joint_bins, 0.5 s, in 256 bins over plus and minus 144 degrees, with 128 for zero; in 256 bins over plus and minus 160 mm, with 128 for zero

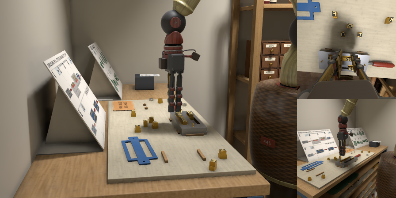R joints 23 8 36 103 1 34 -8, 477 -185 928, 0 0 -100, -26 -96 0, 26. Torso joints 240. Base. Camera 1088 714 1197, -48 -85 -22, -87 50 -1

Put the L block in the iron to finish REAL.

127 132 127 123 128 130 81 51 128 128 128 128
